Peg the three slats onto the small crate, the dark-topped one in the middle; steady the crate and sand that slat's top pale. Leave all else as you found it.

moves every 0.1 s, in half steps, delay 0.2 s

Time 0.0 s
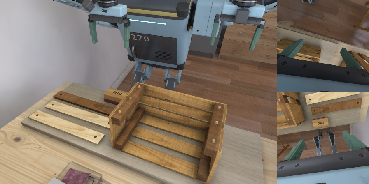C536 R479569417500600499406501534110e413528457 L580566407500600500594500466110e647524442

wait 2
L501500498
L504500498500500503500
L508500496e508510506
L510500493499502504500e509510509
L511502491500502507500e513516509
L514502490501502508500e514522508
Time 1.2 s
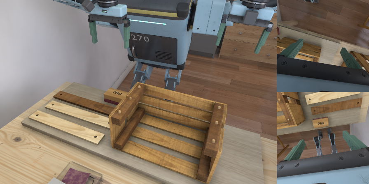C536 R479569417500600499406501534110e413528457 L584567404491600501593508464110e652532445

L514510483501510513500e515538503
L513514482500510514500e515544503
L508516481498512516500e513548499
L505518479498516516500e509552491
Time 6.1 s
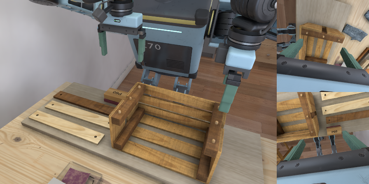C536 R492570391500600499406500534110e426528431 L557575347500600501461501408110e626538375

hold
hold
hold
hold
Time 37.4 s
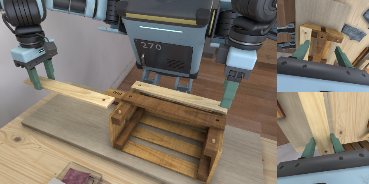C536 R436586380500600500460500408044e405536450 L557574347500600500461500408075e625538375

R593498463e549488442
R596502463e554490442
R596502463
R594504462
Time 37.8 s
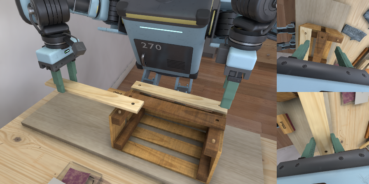C536 R457585372500600500460500408044e416532437 L557574347500600500461500408075e625538375

R593506463
R589506465e567498452
R582508468e565498458
R575510468e564502462
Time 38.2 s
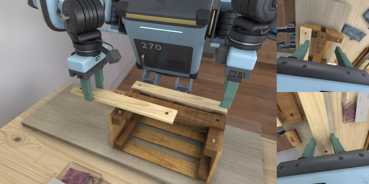C536 R477586364500600501460500408044e431532425 L557574347500600500461500408075e625538375

R569514469
R564516472
R557516475
R546514481
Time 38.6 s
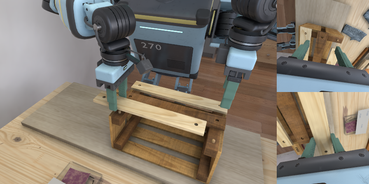C536 R493589357500600501460501408044e445534418 L557574347500600500461500408075e625538375

R532510486
R516504492
hold
hold
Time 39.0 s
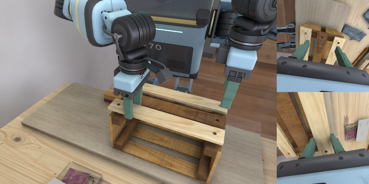C536 R501591354500600500460500408044e452537414 L557574347500600500461500408075e625538375

hold
hold
R500508500
R500516500
R500518500
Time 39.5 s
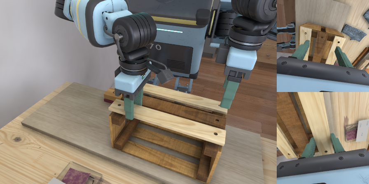C536 R501591354500600500460500408044e452537414 L557574347500600500461500408075e626538375

R500516500
R500514500
R500510500
R500506500
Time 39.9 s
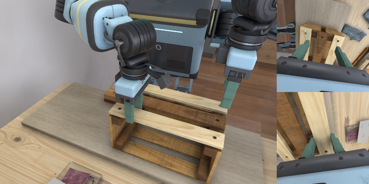C536 R501595354500600500460500408044e452539414 L557574347500600500461500408075e626538375

hold
hold
R500504500500500500514
hold
hold
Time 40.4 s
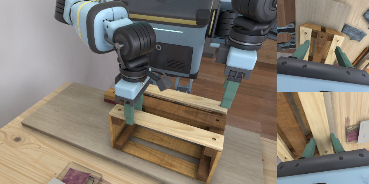C536 R501595354500600500460500408044e452539414 L557574347500600500461500408075e626538375

hold
R500490500e503488502
R500474500
R496456512
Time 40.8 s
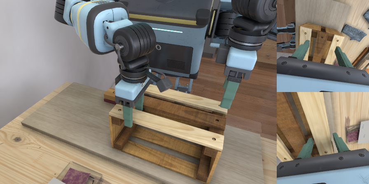C536 R501596354500600500460500408058e452538414 L557574347500600500461500408075e626538375

R491448533
R484458557
R477480577e436468538
R473496589500498500500e430474543
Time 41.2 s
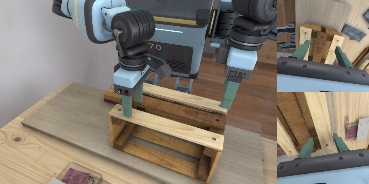C536 R499587359500600500460500408058e446532418 L557574347500600500461500408075e626538375

R473502596e430482546
R474504597e435488547
R473504596503498500500e439490547
R472512593e445494546
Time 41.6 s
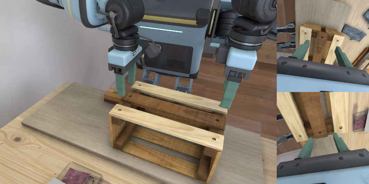C536 R493586379500600499461499408058e431528428 L557574347500600500461500408075e626538375

R474524592e445502546
R476538589502498501517e449512540
R478552578e458518531
R481562568501498498500e467520526
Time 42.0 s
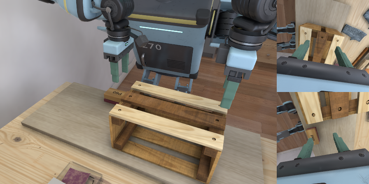C536 R487589399500600499462499408058e419528438 L557574347500600500461500408075e626538375

R484566557e473528517
R488558541e480530508
R493542524e489522502
R497524515
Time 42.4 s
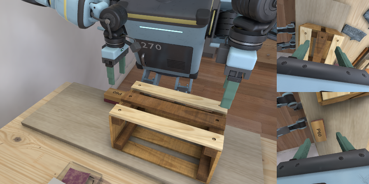C536 R483603413500600500463500407075e412534442 L557574347500600500461500408075e626538375

hold
hold
R498500499
hold
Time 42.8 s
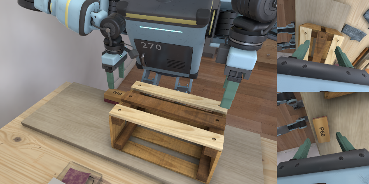C536 R482607415500600500463500407075e411535442 L557574347500600500461500408075e626538375

R500510500
R503526502502502501500
R503542502502504501500
R503552502500506500500
R500552503
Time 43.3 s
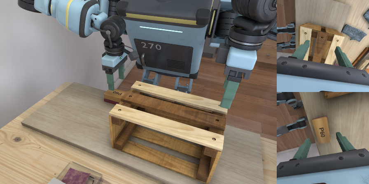C536 R483611416500600501462500407075e412538440 L557574347500600500461500408075e626538375

R500548503e504518488
R502540501e503516490
R500532500e504518491
R500522500
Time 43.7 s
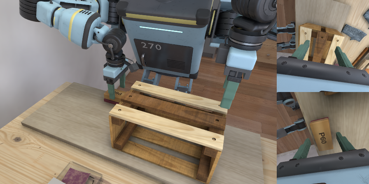C536 R483622416500600500460500408075e413543437 L557574347500600500461500408075e625538375

hold
hold
R500500500500500500460
R500500500500500500460
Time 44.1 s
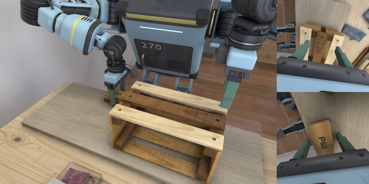C536 R483626416500600500460500408075e413545436 L557574347500600500461500408075e626538375

R500500500500500500460
hold
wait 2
R500500500500500500460
R500500500500500500460
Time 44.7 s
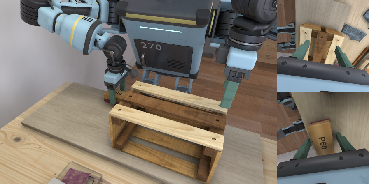C536 R483626416500600500460500408060e413545436 L557574347500600500461500408075e626538375

R500500500500500500490
R500500500500500500490
R500500500500500500490
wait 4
R498482499
R498460499
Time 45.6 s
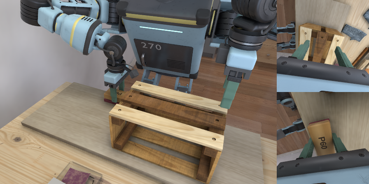C536 R483626416500600500460500408051e413545436 L557574347500600500461500408075e626538375

R501434498
R501416498
R503406495e504446522
R505404489e508446520
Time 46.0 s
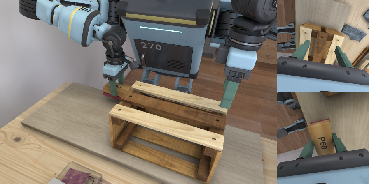C536 R483613416500600500460500408051e412538440 L557574347500600500461500408075e626538375

R510406480e513452512
R515408469
R524420453
R532432439
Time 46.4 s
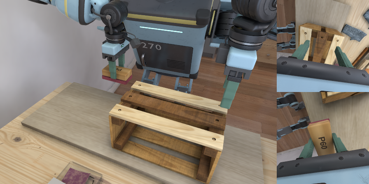C536 R485592412500600500460500408051e415527443 L557574347500600500461500408075e626538375

R538454426
R544474418e562488451
R546490415e565494451
R546500412e566506449
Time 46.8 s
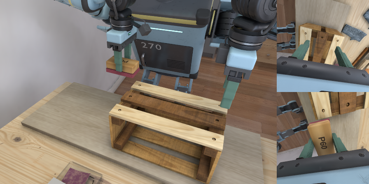C536 R493581397500600501460501408051e426523434 L557574347500600500461500408075e625538375

R544506411e570514447
R543510413e568516453
R537522428
R527536448497500500500
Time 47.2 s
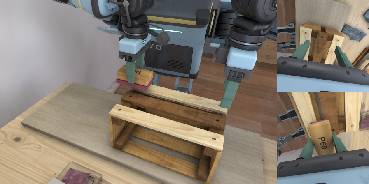C536 R504581378500600501460501408051e441525423 L557574347500600500461500408075e626538375

R514538471
R504530488
R500518497
hold
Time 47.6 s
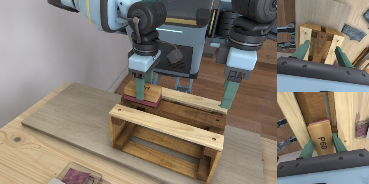C536 R508588370500600500460500408052e447530418 L557574347500600500461500408075e626538375

hold
hold
R500506500500500500527
hold
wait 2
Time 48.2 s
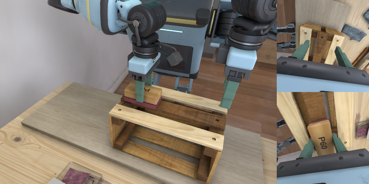C536 R508589370500600500460500408064e447531418 L557574347500600500461500408075e626538375

hold
hold
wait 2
R500490500
R500470500
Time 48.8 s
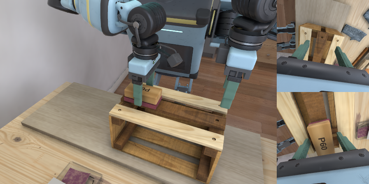C536 R508589370500600500460500408079e447531418 L557574347500600500461500408075e626538375

R494450501498500499518
R487440501497500493500e484474518
R472452502493500485500e459480527
R454480502489502477500
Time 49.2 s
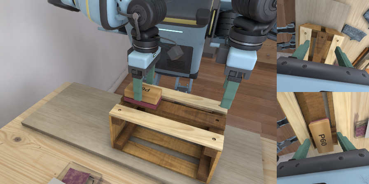C536 R507581370501600499460500408091e446527420 L557574347500600500461500408075e626538375

R442502502487500471500
R436510503486500468500
R435512505486500465500 L489500505
R436512503486500465500 L473500513
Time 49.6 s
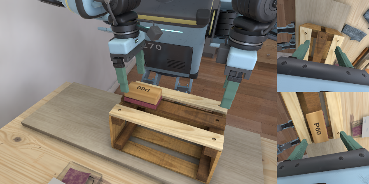C536 R496577370519598491460500408097e426531429 L557574347500600500461500408075e626538375

R436512503486500468500e420552563 L452500522
R437512502486500468500e432548564 L437500529
R444516502484500467500 L429500533
R457524501486500465500 L428500535
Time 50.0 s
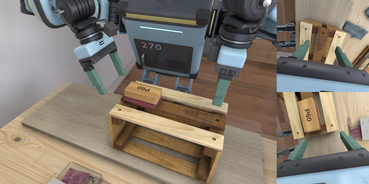C536 R482580371543588481460500408097e408543443 L549574350500600500461500408075e619537373

R471532499486500468500 L428500535e441486490
R486540495484502467500 L429500533e439484493
R499548494484500467500 L428500532e435486495
R508556496486500468500 L428502532e434490497
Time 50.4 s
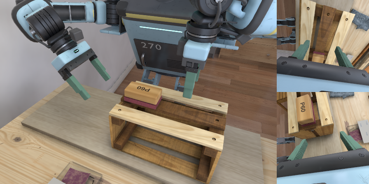C536 R474586371564571472460500408097e399557454 L533574358500600500461500408075e605534371

R513558492486500468500 L428500535e434490499
R515554493486500468500 L429500533e433494501
R513546495489502475500 L437500529502502501500e443494504
R508532496493502483500 L453500521
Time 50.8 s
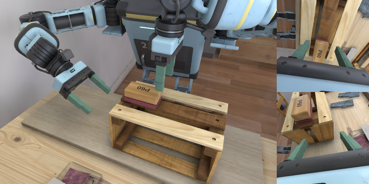C536 R476598369580550465460500408097e398574458 L517574365500600500461500408075e590532370

R504518498495500489500 L473500513
R503508500
L497500500
hold
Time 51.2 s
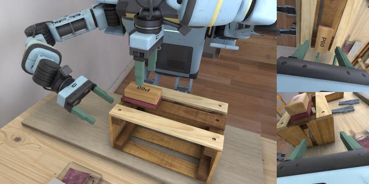C536 R477604369585538463459500409097e399580460 L508574369500600501460501408075e584531371

hold
R510514497 L498514499
R520528492 L495528497500498500500
R528536488 L495538497
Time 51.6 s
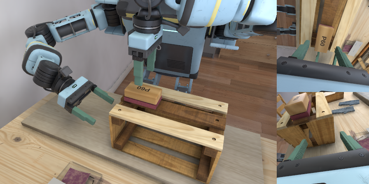C536 R477604368585538463459500409097e399581459 L507574369500600501460500408075e584532371

R532534486 L496542499
R533526484 L497542500
R530518485e515506476 L500536500e501512496
R528514488e512502479 L500530500
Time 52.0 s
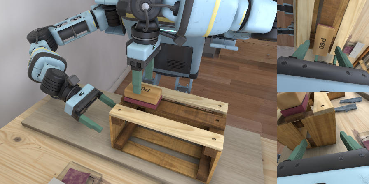C536 R484611366585538463460500408097e402585454 L507583368500600501461501408075e583536369

R525512489e512504479 L500522500
R523512489e513508482 L500512500
R521510491e510504485 L500504500
hold
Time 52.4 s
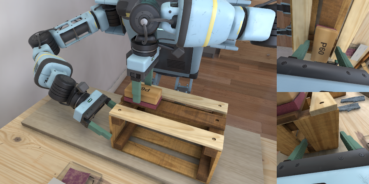C536 R490615363585538463460500409097e405586450 L507589368500600501461501408075e583538369

hold
R500500500
R500500500500500500460 L500500500500500500460
R500500500500500500460 L500500500500500500460
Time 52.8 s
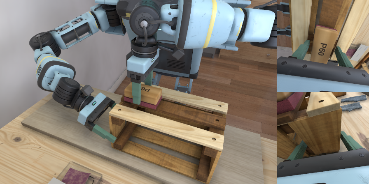C536 R492615362585538463459500409097e406586449 L506589368500600500461500408075e583538369

R500500500500500500460 L500500500500500500460
R502500501500498500490 L500498500500500500460
R502500501500498500490 L500500500500500500490
R502500501500498500490 L500500500500500500490
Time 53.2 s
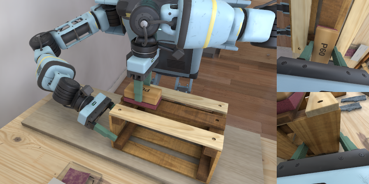C536 R492615362585538463459500409083e406586449 L506589368500600500461500408051e583538369

L500500500500500500490
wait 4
L511488495
L524478490
L550482479
L571492470
L586498463e583504501
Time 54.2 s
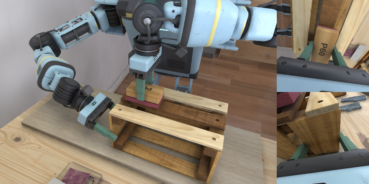C536 R492615362585538463459500409083e406586449 L510587367500600501461500408051e589537368

L590500461e587504506
L590498461e585508509
L588500463e579510513
L581504467498502499500
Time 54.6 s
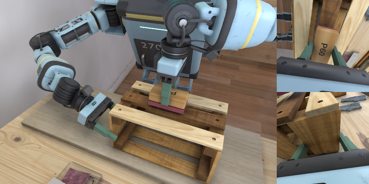C536 R492615362585538463459500409083e406586449 L529586359500600501461501408051e608539369

L567510472
L540518482
L516524492
L502516497
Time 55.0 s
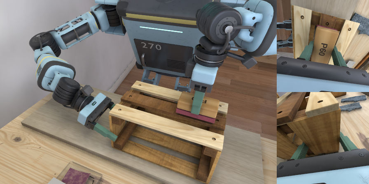C536 R492615362585538463459500409083e406586449 L546588352500600500460500408051e620542372

L501510498
hold
hold
L530520485
L561526470
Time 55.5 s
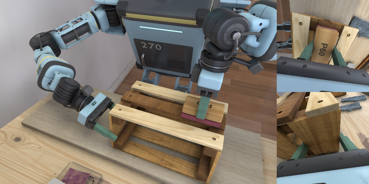C536 R492615362585538463459500409083e406586449 L547590352500600500460500408051e620543372

L577528464e558516522
L567520469
L516520492
L463520518
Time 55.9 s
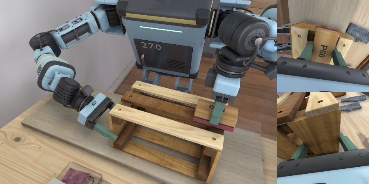C536 R492615362585538462459500409083e406586449 L558591347499600500460500408052e630545376

L429520533
L432520533e452496481
L484520508e491502496
L539520484e533510512
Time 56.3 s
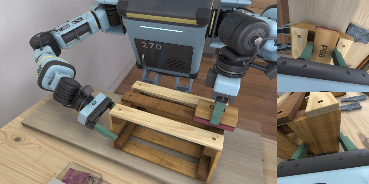C536 R492615362584538462459500409083e406586449 L551591350500600500460500408052e622544373

L572520468e552514520
L571518467
L519520491
L462520519
